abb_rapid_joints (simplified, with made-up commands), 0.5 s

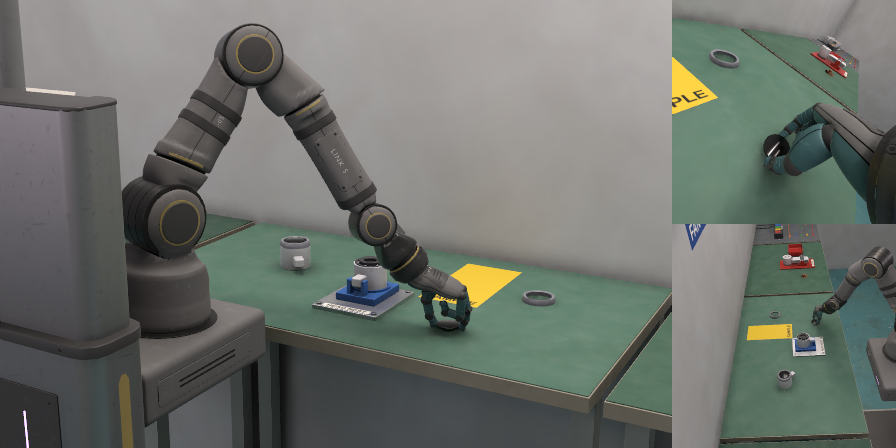R joints 20 28 -24 126 5 -11 43, 384 -308 13, 31 6 -95, 19 -98 0, 20, tips 13 17 105, 13 62 106, 5 37 57. Torso joints 503. Base. Camera -1007 -917 598, 83 49 -27, 51 -86 0
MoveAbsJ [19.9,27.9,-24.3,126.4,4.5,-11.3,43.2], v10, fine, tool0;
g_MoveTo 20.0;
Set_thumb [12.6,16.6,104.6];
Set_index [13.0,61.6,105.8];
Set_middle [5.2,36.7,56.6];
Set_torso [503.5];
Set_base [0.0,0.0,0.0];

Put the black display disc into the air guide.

MoveAbsJ [-9.0,24.0,-47.7,128.5,15.6,-1.2,38.6], v300, fine, tool0;
g_MoveTo 5.4;
Set_thumb [12.8,24.4,103.5];
Set_index [13.7,54.0,104.7];
Set_middle [5.2,36.7,54.6];
Set_base [0.1,0.1,0.0];
